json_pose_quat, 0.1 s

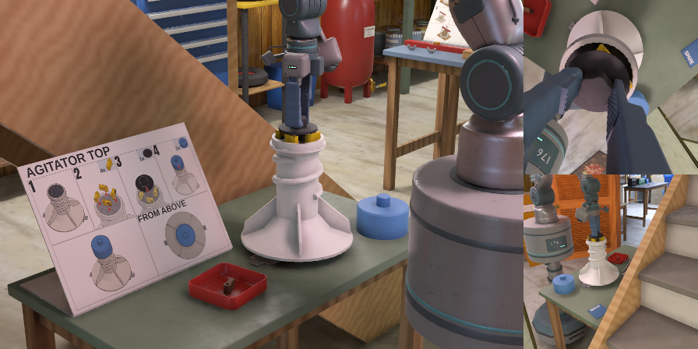R 514 99 292, 1 0 -100, 63 -78 0, 36. Base. Camera -925 1053 778, 81 -48 -34, -51 -86 0
{"arm": {"position": [0.514, 0.099, 0.292], "rotation": [0.000, -0.943, -0.332, -0.004], "gripper": 0.036}, "base": [0.000, 0.000, 0.000]}

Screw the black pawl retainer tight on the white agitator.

{"arm": {"position": [0.510, 0.096, 0.291], "rotation": [0.000, -0.973, -0.232, -0.003], "gripper": 0.000}}
